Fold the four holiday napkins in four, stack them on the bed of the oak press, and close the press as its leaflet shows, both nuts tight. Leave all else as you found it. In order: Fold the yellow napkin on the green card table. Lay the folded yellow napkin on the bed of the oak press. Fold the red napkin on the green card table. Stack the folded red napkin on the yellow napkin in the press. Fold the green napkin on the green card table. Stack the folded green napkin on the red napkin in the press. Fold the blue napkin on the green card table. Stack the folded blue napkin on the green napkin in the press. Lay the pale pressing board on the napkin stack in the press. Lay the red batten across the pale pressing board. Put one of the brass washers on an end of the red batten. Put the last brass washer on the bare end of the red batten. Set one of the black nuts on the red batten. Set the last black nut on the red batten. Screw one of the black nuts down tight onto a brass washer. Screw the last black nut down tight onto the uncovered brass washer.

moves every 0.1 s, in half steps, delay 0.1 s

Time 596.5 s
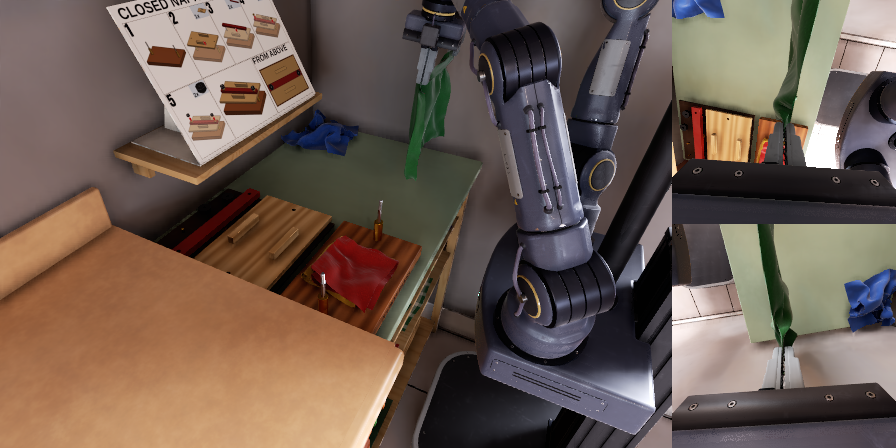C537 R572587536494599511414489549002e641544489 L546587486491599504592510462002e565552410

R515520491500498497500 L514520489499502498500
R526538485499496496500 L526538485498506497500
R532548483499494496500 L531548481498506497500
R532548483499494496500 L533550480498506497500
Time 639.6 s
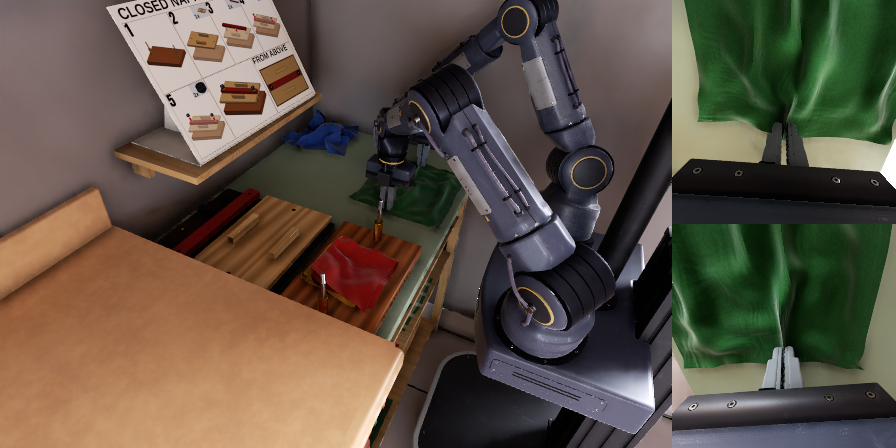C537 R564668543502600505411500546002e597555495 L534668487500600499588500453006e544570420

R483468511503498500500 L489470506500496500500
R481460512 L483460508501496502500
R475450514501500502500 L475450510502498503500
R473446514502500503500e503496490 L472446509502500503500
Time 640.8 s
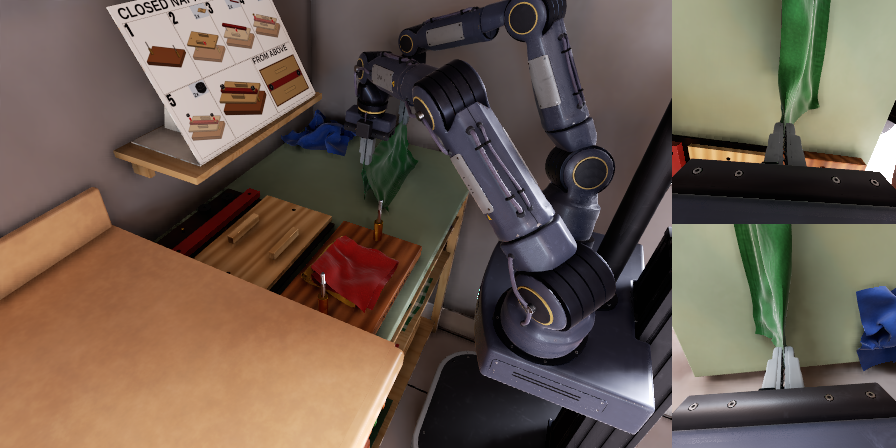C537 R548639552498600508410494544002e599553493 L518639494495600502590506456002e545569419

R467454516503500508500 L464456513503500508500
R467456516 L464458513503500508500
R470458513504500505500 L470458513504500505500
R479474509 L481472507502500503500
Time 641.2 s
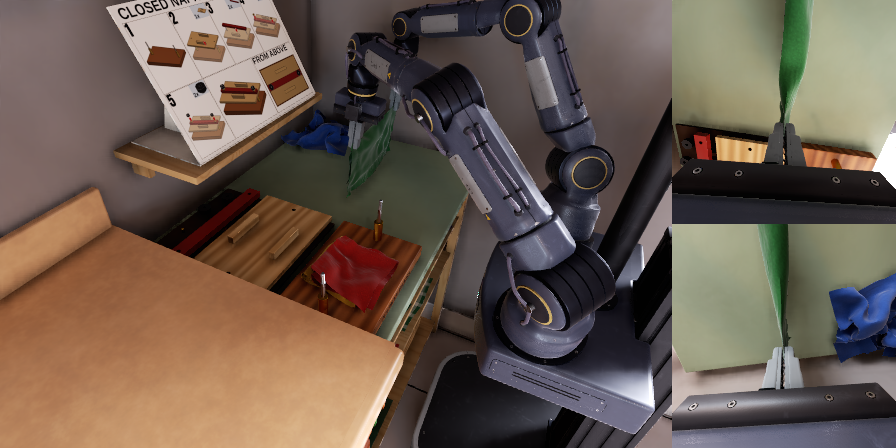C537 R541630556494599510411490544002e597555494 L511630498490599504589511456002e545571422

R493490501 L494490502
hold
R503496498501500502500
hold
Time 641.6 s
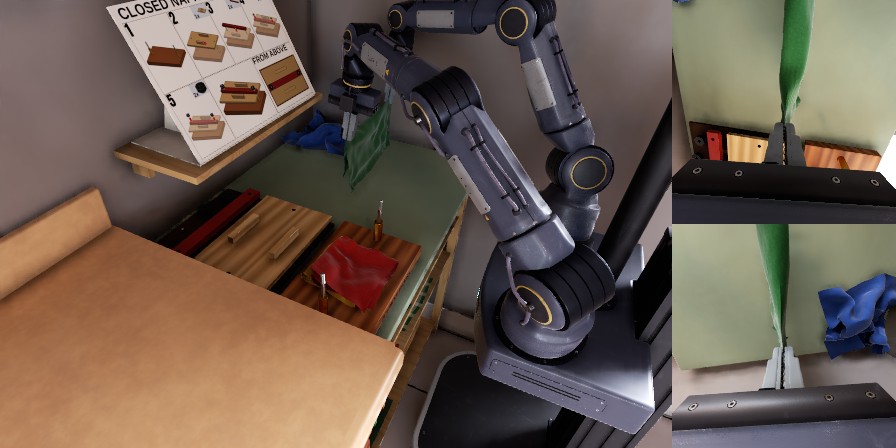C537 R538627557492599511411488544002e596556494 L508627499489599505589512456002e545573424

R500498497
hold
hold
hold
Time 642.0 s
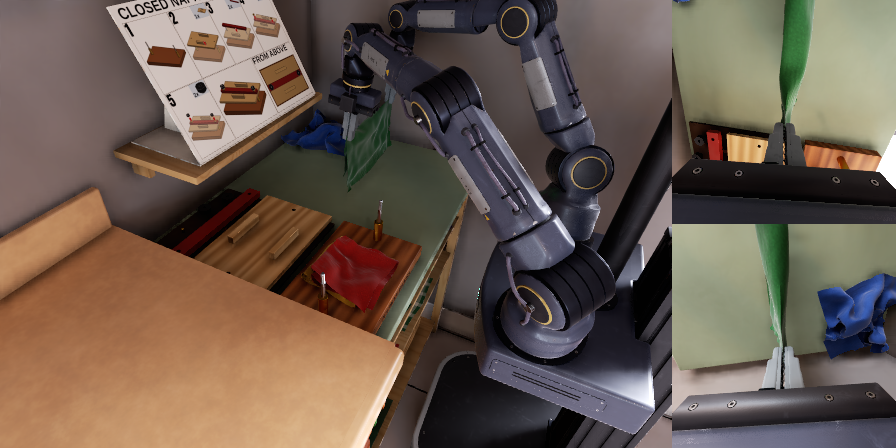C537 R538627558492599512411488544002e596555494 L508627499489599505589512456002e545573424

R500498497
hold
hold
hold
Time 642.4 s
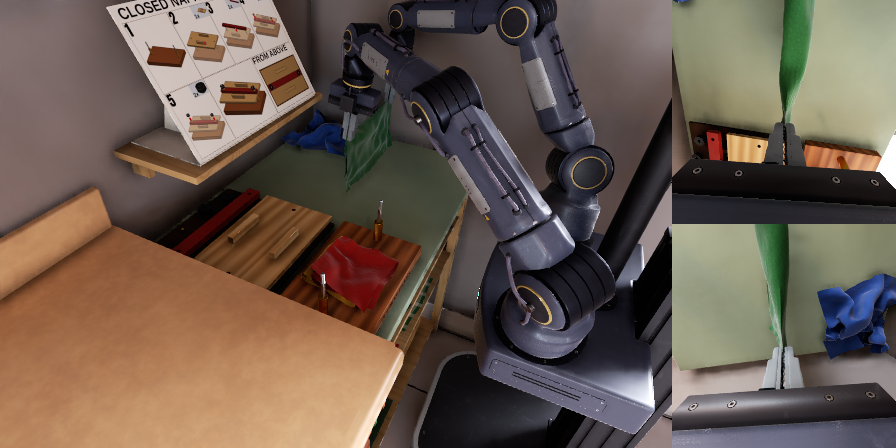C537 R538627557492599512411488544002e596555494 L508627499489599505589512456002e545573424

hold
hold
hold
hold
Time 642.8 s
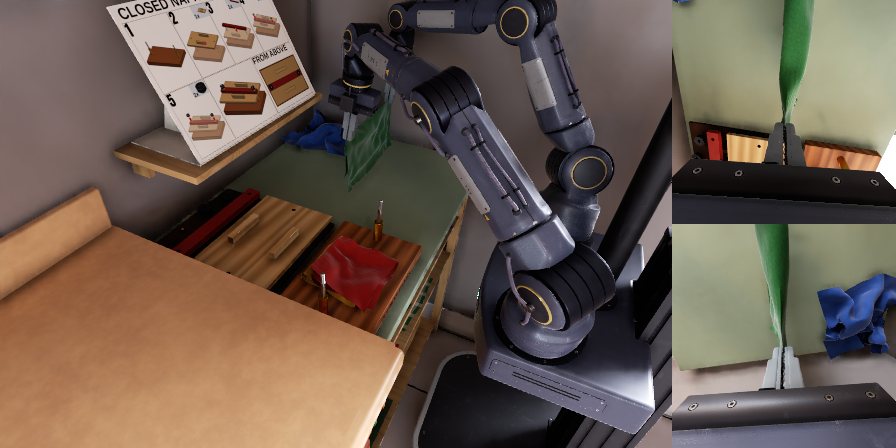C537 R538627558492599512411488544002e596555494 L508627499489599505589512456002e545573424

hold
hold
hold
hold
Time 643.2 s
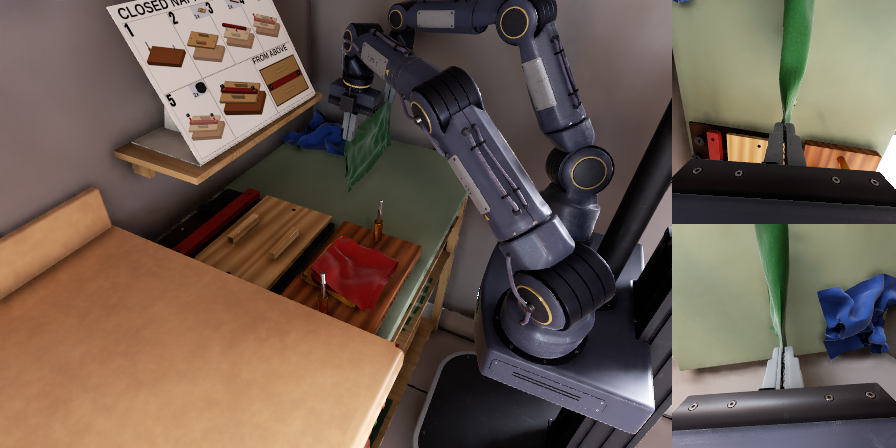C537 R538627558492599512411488544002e596555494 L508627499489599505589512456002e545573424

R506510495 L506510495
R511522491 L511522491
R513528490e498498494 L513528490
R517528489e499496493 L517528489
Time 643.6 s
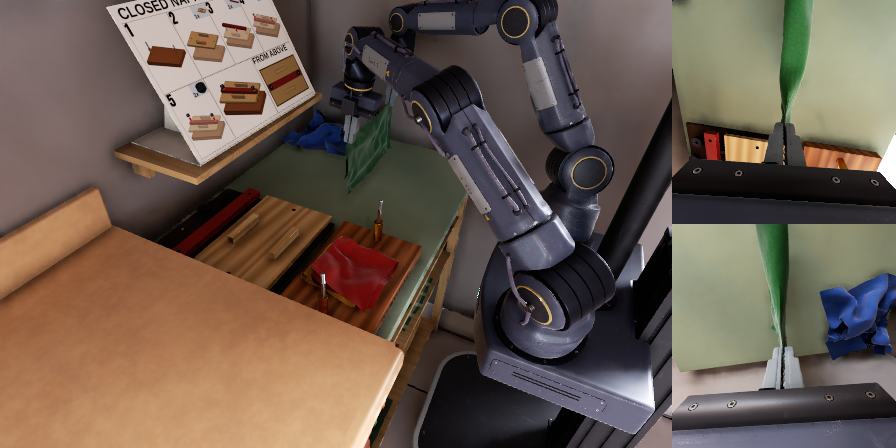C537 R539630557492599511411488544002e597555494 L509629499489599505589512456002e545572423

R528526484502500503500 L528526484502500503500
R541524478502500506500 L540524477504500505500
R548520473503500508500 L548522473503500508500
R550522474503500508500 L550524474503500508500
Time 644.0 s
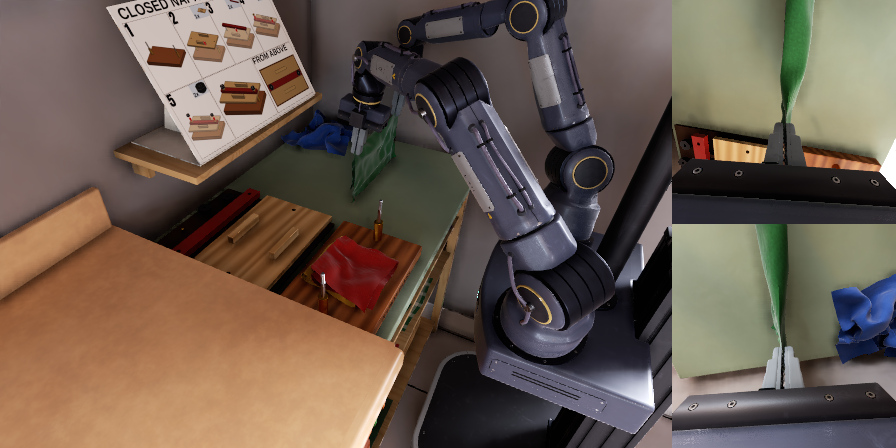C537 R545636554490599512411485544002e601552492 L514635496487599506589514456002e546567418

R550524474504500505500 L549524475502500506500
R549526475504500505500 L548526473502500506500
R540526477502498506500 L541528478504500505500
R535530480502500506500 L537530479504500505500
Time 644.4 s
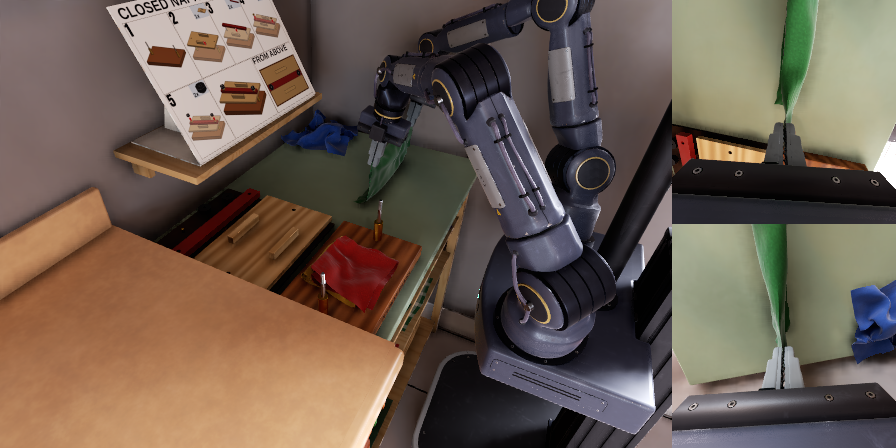C537 R555641549485598515412480543002e612547490 L525641491482598508588520457002e551560413

R532530483504500505500 L532530483504500505500
R532532483504500505500 L532532483502500506500
R532532483 L532532483501500504500
R532532483501500504500 L532532483501500504500
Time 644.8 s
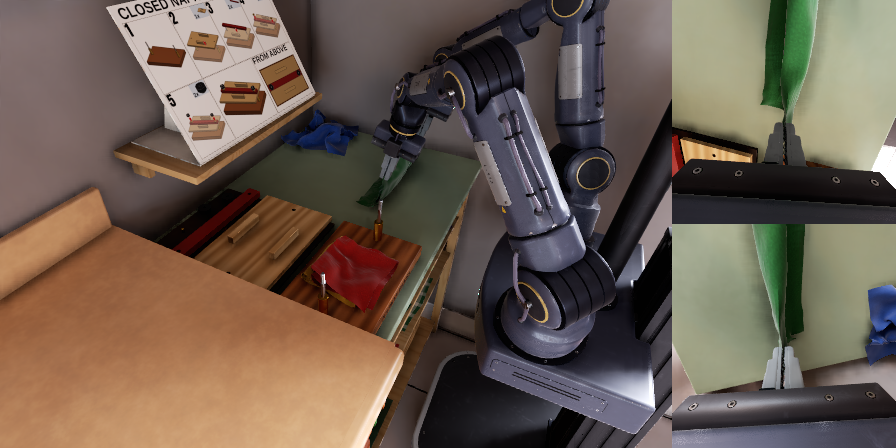C537 R562648546481597517413476542002e618546490 L532648487478597510587524457002e554557411

R534532481502500506500 L531532481504500505500
R532530483504500505500 L532530483504500505500
R531528484504500505500 L529530482504500505500
R526528485 L526530485501500504500
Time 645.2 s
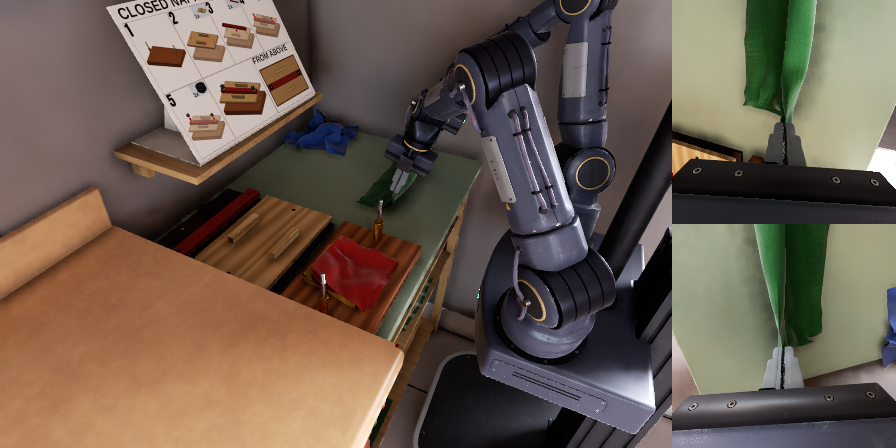C537 R569655542478596518414472542002e622545491 L538655484475596512586527457002e558556411

R526528485501500504500 L525528486501500504500
R525526486502500506500 L525526486502500503500
R525526486 L526526485504500505500
R525526486502500503500 L526526485
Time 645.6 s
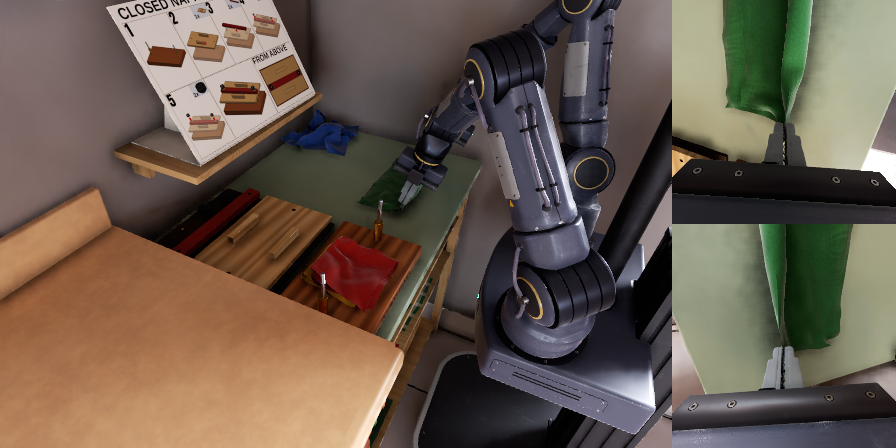C537 R574662540475595519415469542002e624546493 L544661481473595513585530458002e562555413

R526524485502500503500 L526524485501500504500
R526518485 L526520485
R528516484502500503500 L529518485502500503500
R526516485 L525516486
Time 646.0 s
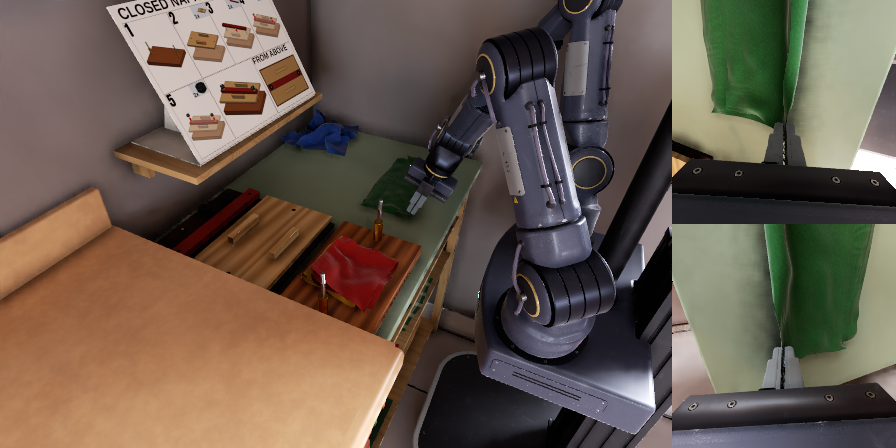C537 R579667537473594520415467541002e626546494 L549667479470594514585533458002e566555416

R517510489 L515510491
hold
hold
hold
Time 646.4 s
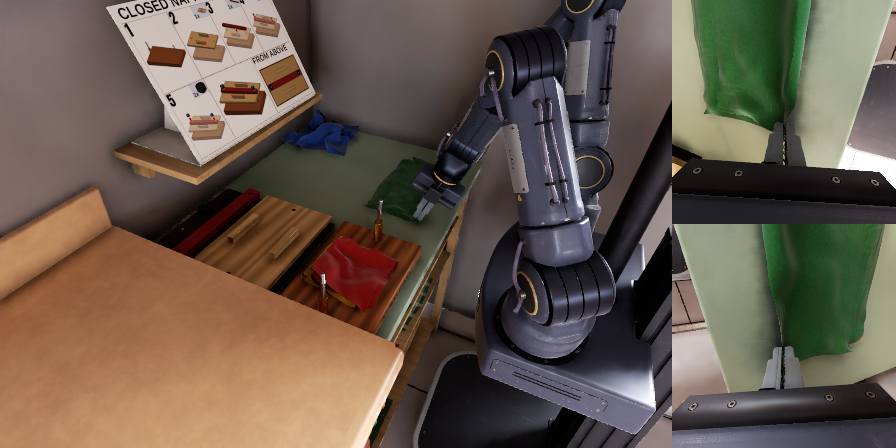C537 R583669535472594521416465541002e627546496 L553669477469594515584534458002e569555417

R502498499500500500511 L500498497500500500511
hold
L502498499
hold
hold
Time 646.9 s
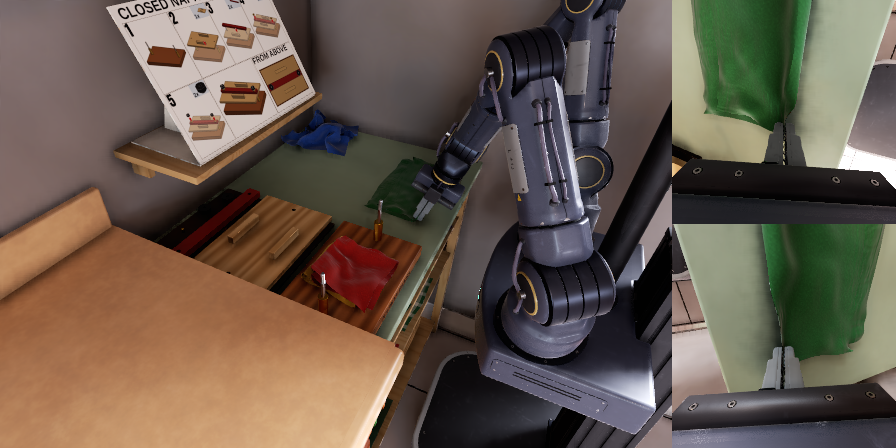C537 R583669535472594521416466541002e627546496 L553669477469594515584534458007e569555417

hold
R502498496501500502505 L502500496501500502505
hold
R503498498500500500504 L503498498500500500504
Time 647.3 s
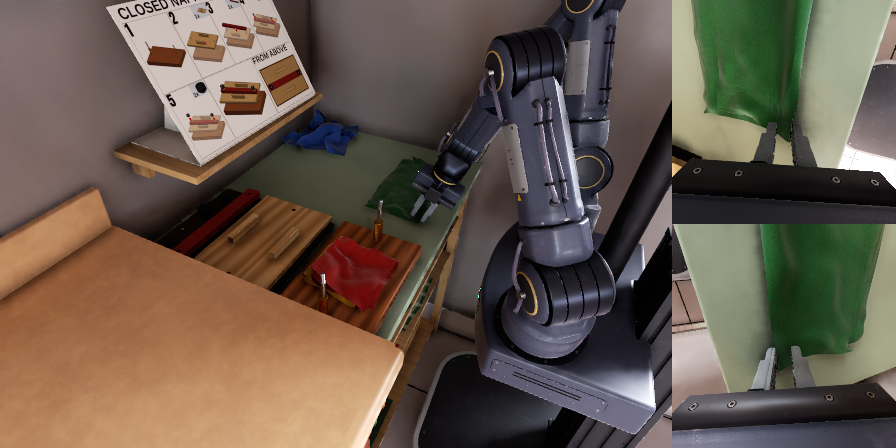C537 R583669535472594521416465541018e628546496 L553669477469594515584534458018e570555417

R503498498 L503498498
R503498498
R504498495 L505498496
R508498494 L508498494
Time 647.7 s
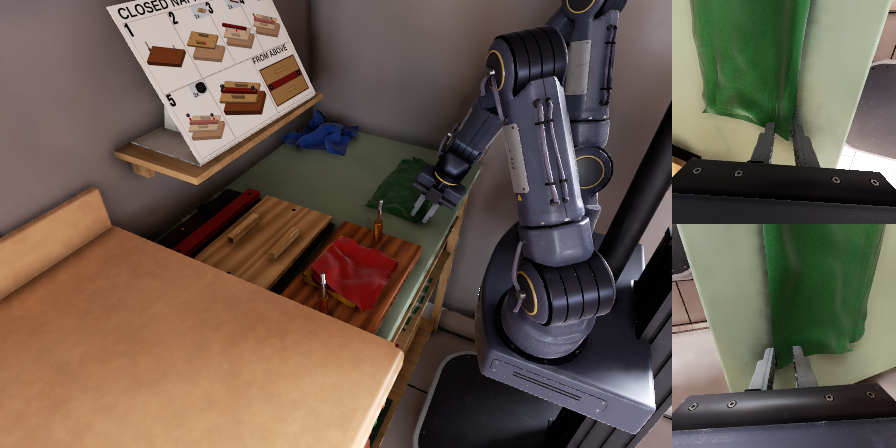C537 R583669535472594521416465541022e628546496 L553669477469594515584534458022e570555417

R511498491 L513498490
R515498491 L515500491
R517498489 L515500491
R517498489 L515500491
